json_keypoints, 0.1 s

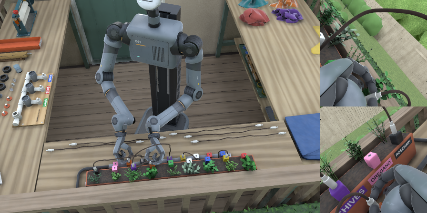R 658 54 63, 33 79 -52, 85 -49 -21, 0, tips 17 35 107, 25 57 110, 6 45 63, -14 44 56. L 673 187 142, 96 -22 -20, -19 -97 14, 0, tips 17 -36 107, 25 -57 109, 6 -45 63, -14 -43 56. Base. Camera 1218 467 1412, -56 -22 -80, -33 94 -3
{"right": {"points": [618.6, -40.9, 125.0, 649.6, 58.9, 65.2, 666.5, 49.1, 61.0], "thumb": [16.8, 34.9, 107.5], "index": [24.8, 57.3, 109.8], "middle": [5.6, 44.8, 62.5], "ring": [-13.6, 43.5, 56.4]}, "left": {"points": [558.0, 213.4, 165.5, 670.7, 177.4, 143.0, 674.6, 196.8, 140.3], "thumb": [16.6, -35.7, 107.3], "index": [24.9, -57.4, 109.1], "middle": [5.6, -45.1, 63.4], "ring": [-13.6, -43.4, 55.7]}, "base": [0.0, 0.0, 0.000]}

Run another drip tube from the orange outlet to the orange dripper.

{"right": {"points": [619.0, -41.1, 123.8, 650.0, 58.7, 64.0, 667.0, 48.9, 59.8], "thumb": [19.4, 43.2, 104.3], "index": [23.9, 47.4, 103.7], "middle": [5.6, 44.8, 62.4]}, "left": {"points": [557.4, 212.8, 162.6, 670.2, 176.6, 141.1, 674.2, 196.0, 138.3], "thumb": [19.4, -44.0, 103.3], "index": [23.9, -48.4, 103.2], "middle": [5.6, -45.1, 63.5], "ring": [-13.5, -43.4, 55.6]}, "base": [-0.1, 0.0, 0.000]}
